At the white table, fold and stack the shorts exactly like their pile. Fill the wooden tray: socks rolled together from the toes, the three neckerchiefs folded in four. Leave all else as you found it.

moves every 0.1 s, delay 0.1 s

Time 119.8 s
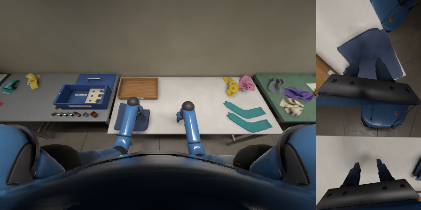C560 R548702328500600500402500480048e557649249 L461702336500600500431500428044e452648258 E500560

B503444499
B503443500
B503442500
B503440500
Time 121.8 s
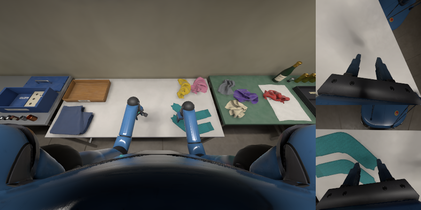C560 R548702328500600500402500480048e557649248 L461702336500600500431500428044e452648258 E500560

B503443500
B503445499
B503447499
B503449500
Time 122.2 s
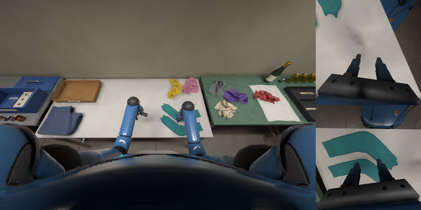C560 R548702328500600500402500480048e556649249 L461702336500600500431500428044e451648258 E500560

B502452500
B502454500
B502457500
B503459500
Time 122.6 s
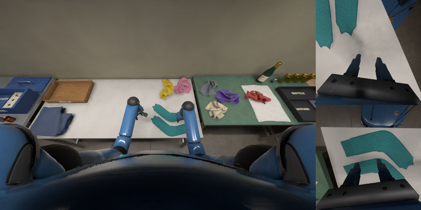C560 R548702328500600500402500480048e556649248 L461702336500600500431500428044e451648258 E500560

B502462500
B502465500
B502469499
B502472499
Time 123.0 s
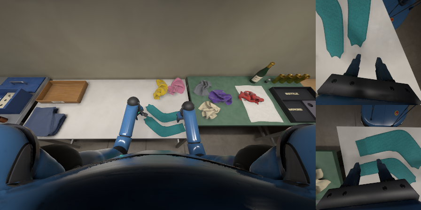C560 R548702328500600500402500480048e553649248 L461702336500600500431500428044e448648257 E500560

B501475500
B501478500
B501482500
B501485500
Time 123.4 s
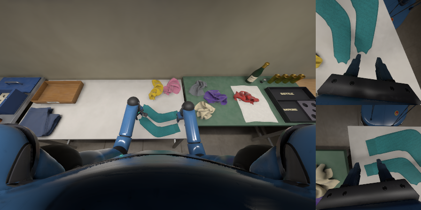C560 R548702328500600500402500480048e554649248 L461702336500600500431500428044e449648258 E500560

B500489500
B500492500
hold
hold
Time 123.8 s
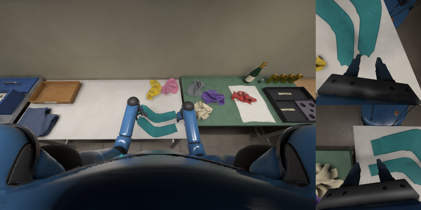C560 R548702328500600500402500480048e554649248 L461702336500600500431500428044e448648258 E500560

hold
hold
hold
hold
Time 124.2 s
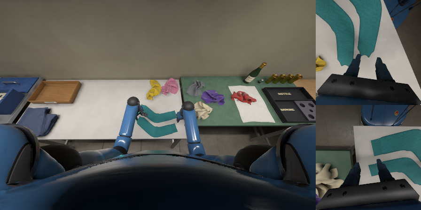C560 R548702328500600500402500480048e554649248 L461702336500600500431500428044e449648258 E500560

R499503499 L501502500
R497506499500499500500 L502506501
R494511498 L502511501500499500500
R491515498500499500500 L503516502
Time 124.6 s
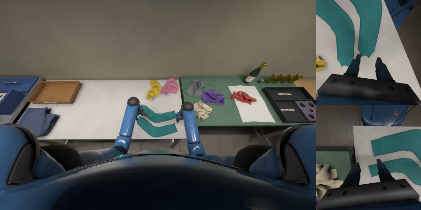C560 R547704328500600500402500479048e554649248 L461704337500600500431500427044e449648258 E500560

R489520498500499500500 L504520503
R489523497500499500500 L504522503500500500497
R488525497 L505524503
R487526497500499501497 L505526503501499500500
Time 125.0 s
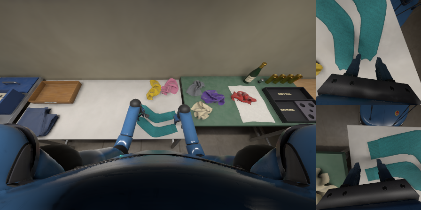C560 R543713326500600500402500478048e554649248 L463713338500600499432499427044e450648260 E500560

R487525497 L505526503
R488525496500499500500 L505525503
R489523497501498500500 L504523503
R491520498 L504521503
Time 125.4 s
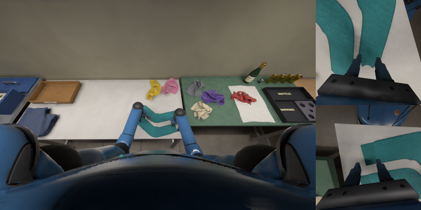C560 R537725325500600500403500476045e553649249 L465725339500600500432500426041e451647263 E500560

R493516498500499500500 L503517502500499500500
R496513498 L502513501
R498510499 L501509500
R499507500 L500506499
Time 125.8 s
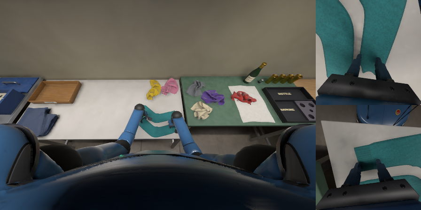C560 R535732324500600500403500475045e553649250 L466732340499600499433499426041e451646266 E500560

R500505500 L500505500
R500504500 L500504500
R500503500500500500497 L500503500
R500502500500500500509 L500502500501500500497
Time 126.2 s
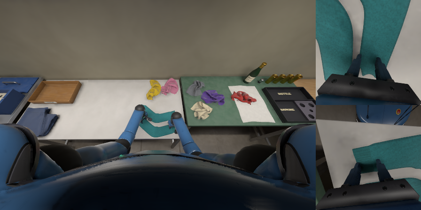C560 R534734324500600500403500475045e552649251 L466734340500600500433499426041e452646267 E500560

hold
hold
hold
hold
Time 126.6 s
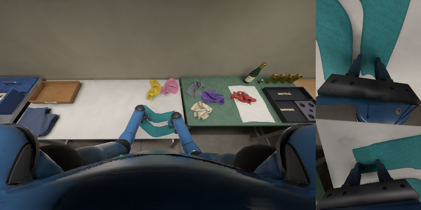C560 R534734325500600500403500475044e552649252 L466734340499600500433500426038e452646267 E500560

hold
hold
R500502500500500500494 L500502500500500499496
hold
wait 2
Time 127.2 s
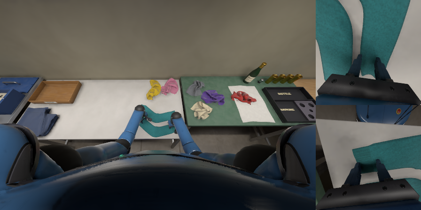C560 R534734325500600500403500475044e552649252 L466734340500600500433500426035e451646267 E500560

hold
hold
R500502499500499501494 L499501500500500500495
R498502499 L499501499
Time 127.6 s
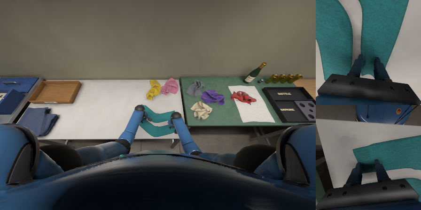C560 R534734325500600500403500475033e552649252 L466734340500600500433500426030e451646267 E500560

R497502499499500500495 L498502498500500500495
R497502498 L497502497
R497502498500500500494 L497502497500500500495
R497502498 L498502497
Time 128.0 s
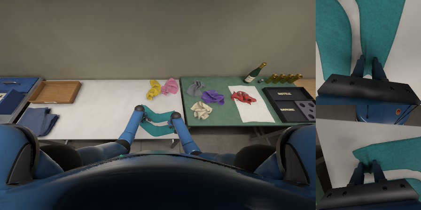C560 R533734324500600500403500475023e552649251 L465734339500600500433500426020e451647266 E500560

R497502498500500500494 L498502497500500500495
R497502498 L497502497
R497502498499500501494 L497502497500499500495
R497502499 L498501497
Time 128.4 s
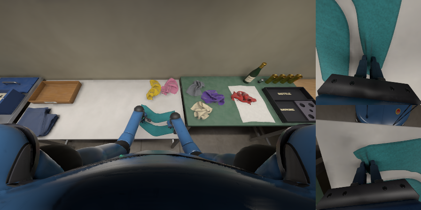C560 R532734324500600500403500475011e552649251 L465734338500600500433500426010e451647265 E500560

R497502499500500500497 L498502497499500500497
R496502498 L497502497
R496502498500500500495 L497502497
R497502498 L498502497500500500500
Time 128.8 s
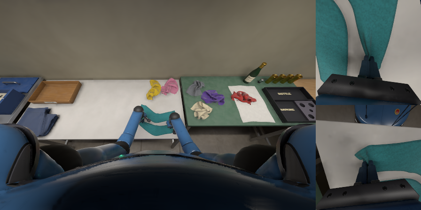C560 R530734324500600501403500475004e552649251 L464734338500600500433500426004e450647264 E500560

R498502499 L498502497
R498502499
L499502498
hold
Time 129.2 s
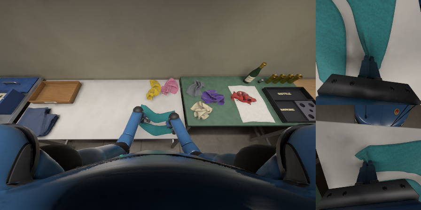C560 R530734324500600501403500475004e552649251 L463734337500600500433500426004e450647263 E500560

hold
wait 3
R500498500 L499498499
R500494501 L499494500
R500489502 L500489503
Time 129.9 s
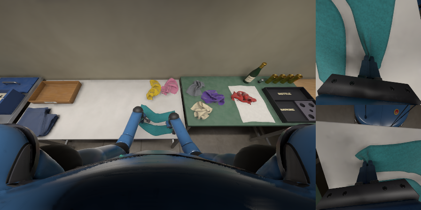C560 R530733323500600500403500475004e552649251 L463733337500600500433500426004e450647262 E500560

R500485504 L500484505
R500484505 L500484505
R501485506 L500485505
R501488507 L501487507502500502500
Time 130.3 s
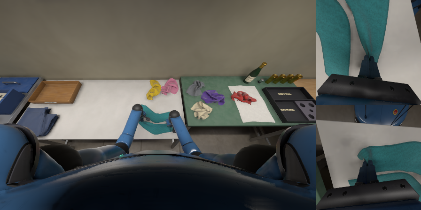C560 R530726326500600500403500475004e552649251 L463726339500600500433500426004e450647263 E500560

R500490508 L501490509504500504500
R500491510 L500491510504500505500
R500491512 L500491512504500505500
R500491513 L500491513504500505500
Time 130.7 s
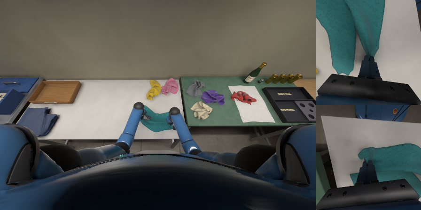C560 R530722330500600500403500475004e551649254 L463722343493600506433500426004e451647263 E500560

R501492514 L501492514504500505500
R501493515 L501493515504500505500
R500494515 L500494515505500504500
R500496514 L500496514505500504500
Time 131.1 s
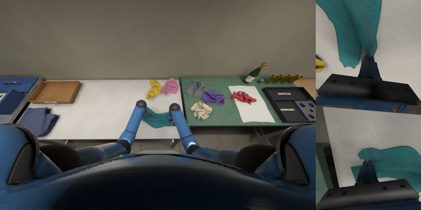C560 R530719336500600500403500475004e550648260 L464719350486598513433500426004e452646266 E500560

R501497513 L501498513504500505500
R501499513 L501500513
R500502513 L500502513501500501500
R500505514 L500504514
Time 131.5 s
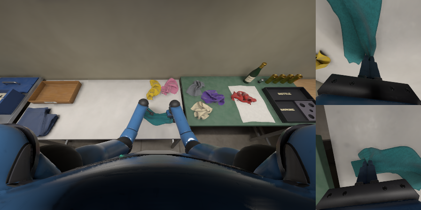C560 R530719342500600500403500475004e549646266 L464719356482597516433500426004e454645271 E500560

R500507514 L500506514
R500508514 L500508514
R501508513 L500509513
R501509512 L500509512
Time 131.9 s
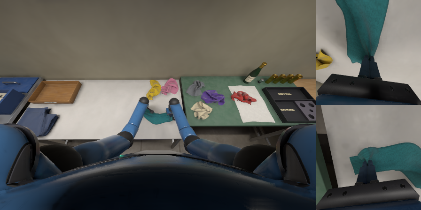C560 R530723348500600500403500475004e548644273 L464722362482597516433500426004e456642278 E500560

R500510511 L500509511
R500510510 L500509510
R500509509 L501509509
R500509508 L501509508
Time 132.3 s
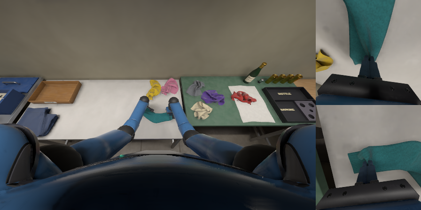C560 R530727353500600500403500475004e547642279 L464727366482597516433500426004e457639285 E500560

R500509507 L500509507
R500509507 L500509506
R500509505 L500508506
R500507504 L500506504
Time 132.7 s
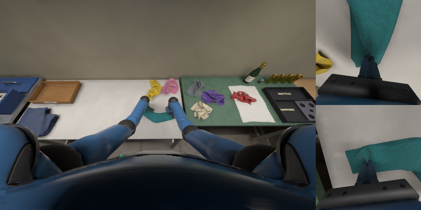C560 R530731356500600500403500475004e546639285 L464731369482597516433500426004e458634292 E500560

R501505503 L500504502
L500502501
hold
R500500499
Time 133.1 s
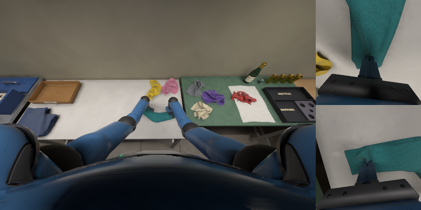C560 R531733357500600500403500475004e545638287 L464732370482597516433500426004e459633294 E500560

hold
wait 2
R500500500
R500501500
hold
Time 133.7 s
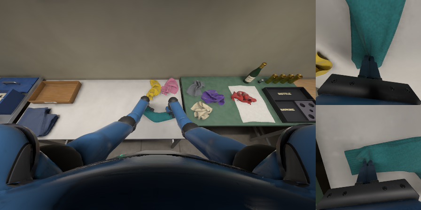C560 R531733357500600500403500475004e545638287 L464732370482597516433500426004e459633294 E500560

hold
hold
L500501500
R500499500500500500510 L500502500500500500504
R502499501500500500506 L501502501
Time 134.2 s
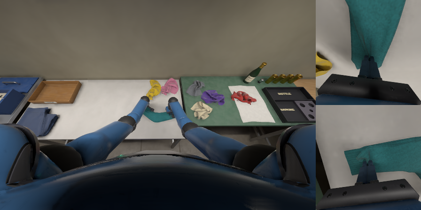C560 R531733357500600500403500475004e545638287 L464733370482597516433500426004e459632295 E500560

R504500501500500500514 L502501502500500500510
R505500501 L503500503
R505500501500500500523 L503500502500500500507
R505499501 L503500503
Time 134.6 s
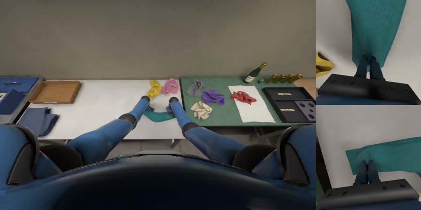C560 R532733357500600500403500475009e546638287 L465733371482597516433500426021e460630298 E500560

R504499502500500500526 L502501502500500500507
R504500501 L502500503
R504500501500500500509 L502500503500500500507
R504499501 L503500503
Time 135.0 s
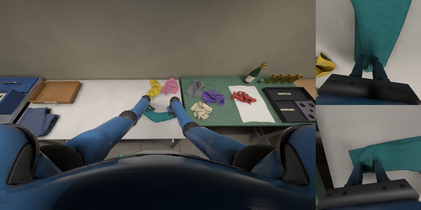C560 R534733358500600500403500475044e547637288 L466733372482597516433500426035e461627302 E500560

R505499502500500500509 L503500502500500500507
R505499501 L502500502
R504499501 L502499501e503487513
L501499501e502492508
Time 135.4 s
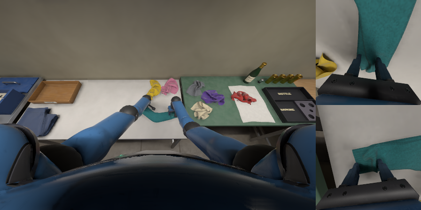C560 R536733358500600500403500475053e547637288 L467733373482597516433500426042e463621307 E500560

hold
L499497501e496514487
L499492500
L498487497
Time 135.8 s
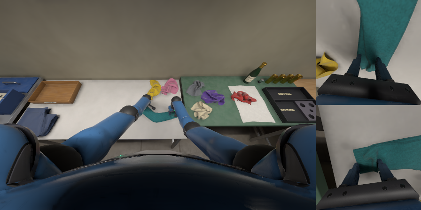C560 R536733358500600500403500475053e547637288 L467731373482597516433500426042e462627302 E500560

L498483497
L498481497
L497481496500501500504
L493482494500504500500
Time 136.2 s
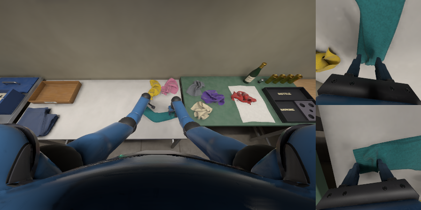C560 R536733358500600500403500475053e548637288 L466723372482597516433500426042e459635291 E500560

L488482492501507501508
L481481487502509501500
L475479482502510501512
L470478479502509502500
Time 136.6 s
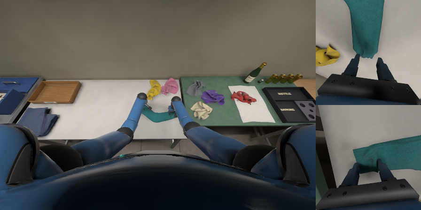C560 R536733358500600500403500475053e547637288 L459715367484596521424501435054e453643277 E500560

L466478477502509502504
L464479475501509502500
L463480475501509502504
L463481476501510501500
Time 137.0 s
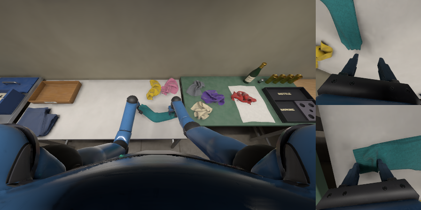C560 R536733358500600500403500475053e548637288 L443705356485595526416501446062e448648261 E500560

L465483478501509501504
L470485480502509502500
L474487483502509502504
R501500500 L481491487501509502500
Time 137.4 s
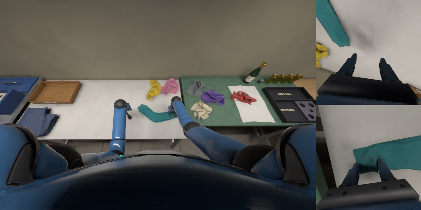C560 R536733358500600500403500475053e548637288 L430698347487595530409501459070e446649251 E500560

L488495492501508502500
L495498497501505501500
L498499500
hold
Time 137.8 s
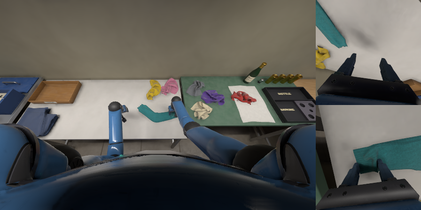C560 R537733358500600500403500475053e548637288 L427697345489594532406500466070e446649248 E500560

hold
R499501500
R499502499500500501500
R499502499499500502500
R499503499499500502500
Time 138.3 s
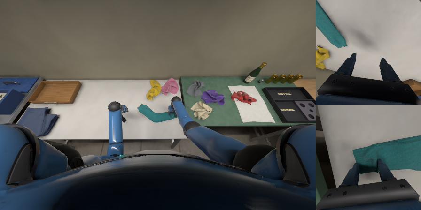C560 R536733358499600500403499475053e548637289 L427697345488594532406500466070e446649248 E500560

R498503500500500502500
R499503499
R499502499
hold
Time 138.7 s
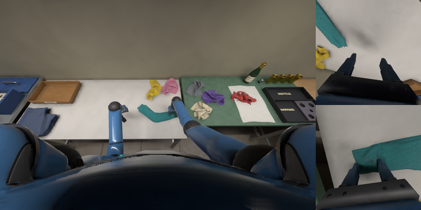C560 R536734359496600500403496475053e548636290 L427697346488594532406500466070e446649248 E500560

R500502499499500501500
hold
hold
R500502499500500500494
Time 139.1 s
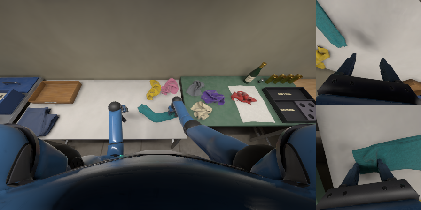C560 R536734359496600499403496475053e548636290 L427697346488594532406500466070e446649248 E500560

hold
hold
hold
R500502499500500500494
R499502498
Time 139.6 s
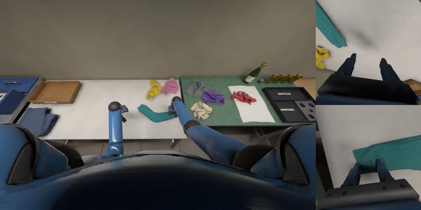C560 R536734359496600499403496475042e548636290 L427697346488594532406500466070e446649248 E500560

R498502498499500500494
R497502498
R497502498500500500494
R497502498
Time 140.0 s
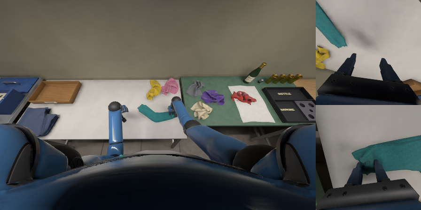C560 R535734358496600499403496475030e547636290 L427697346488594532406500466070e446649248 E500560

R497502498500500500494
R497502498
R497502497499500500493
R497502497
